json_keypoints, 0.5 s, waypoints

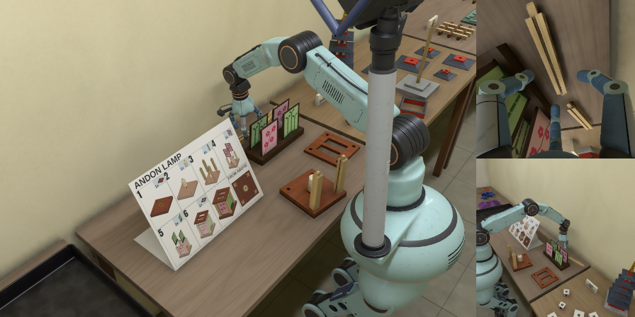R 598 -118 53, -8 -11 -99, 62 -79 4, 77, tips 0 -47 147, 40 23 147, -40 23 147. Base. Camera -362 987 1104, 52 -57 -63, -75 -66 -2
{"arm": {"points": [607.0, -104.7, 171.8, 567.5, -79.8, 51.0, 627.6, -156.2, 54.8], "thumb": [0.0, -47.1, 146.8], "index": [40.4, 23.2, 146.7], "middle": [-40.2, 22.9, 146.7]}, "base": [0.0, 0.0, 0.000]}

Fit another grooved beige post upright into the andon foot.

{"arm": {"points": [601.2, -123.7, 175.2, 557.4, -130.7, 53.4, 638.5, -184.7, 67.0], "thumb": [0.0, -47.4, 146.8], "index": [40.7, 23.2, 146.7], "middle": [-40.8, 23.4, 146.7]}}
